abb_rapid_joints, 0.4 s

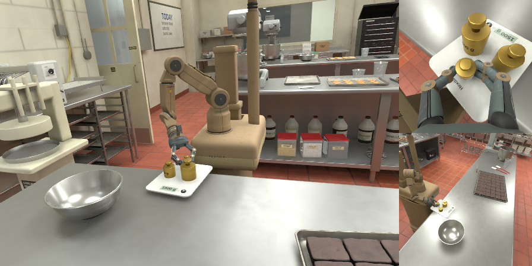R joints 58 41 134 59 66 -101, 319 -64 48, 62 54 -57, 66 -75 0, 26, tips 0 -20 121, 10 20 123, -10 20 123. Torso joints 491. Camera 1150 284 464, -89 -31 -33, -30 95 -8
MoveAbsJ [57.6,40.8,133.7,59.5,65.9,-101.1], vmax, fine, tool0;
g_MoveTo 25.8;
Set_thumb [0.0,-19.9,121.3];
Set_index [9.7,20.3,122.8];
Set_middle [-9.7,20.2,122.6];
Set_torso [491.4];

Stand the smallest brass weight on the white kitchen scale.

MoveAbsJ [57.6,43.0,133.4,60.9,65.2,-103.1], vmax, fine, tool0;
g_MoveTo 11.2;
Set_thumb [0.0,5.4,109.7];
Set_index [9.7,-0.6,115.0];
Set_middle [-9.7,-0.5,114.8];
